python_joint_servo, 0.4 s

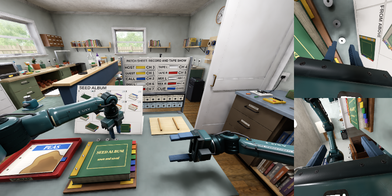R joints 82 70 -105 115 2 45 -23, 370 -109 149, -3 100 -6, -1 -6 -100, 96. L joints 86 28 -88 76 -93 88 -73, 550 147 56, 1 -2 -100, 86 -51 2, 34. Torso joints 372. Base. Camera 121 -4 472, 90 -4 -43, -4 -100 0
right.servo_j([1.433, 1.219, -1.835, 2.014, 0.028, 0.792, -0.398])
right.gripper.move(0.096)
left.servo_j([1.502, 0.497, -1.534, 1.330, -1.626, 1.541, -1.278])
left.gripper.move(0.034)
torso.move(0.372)
base.move(0.000, 0.000, 0.000)

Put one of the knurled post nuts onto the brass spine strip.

left.servo_j([1.454, 0.507, -1.553, 1.332, -1.656, 1.490, -1.283])
